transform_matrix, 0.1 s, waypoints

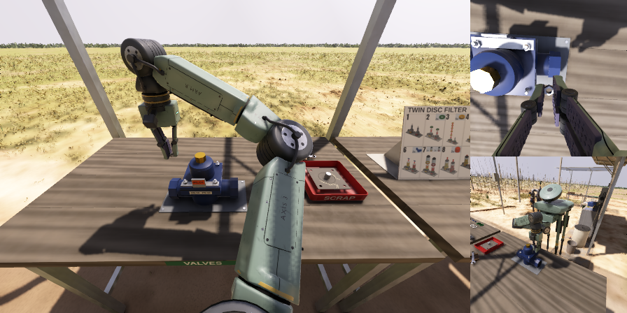R 653 194 196, -1 1 -100, -5 100 1, 11. Base. Camera 244 -1 464, 81 -1 -58, -1 -100 0
matrix: -0.998 -0.055 -0.009 0.653 -0.055 0.998 0.007 0.194 0.009 0.007 -1.000 0.196; gripper: 0.011
base: 0.000 0.000 0.000

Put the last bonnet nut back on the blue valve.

matrix: -0.853 -0.522 0.003 0.688 -0.522 0.853 0.003 0.150 -0.004 0.001 -1.000 0.156; gripper: 0.007
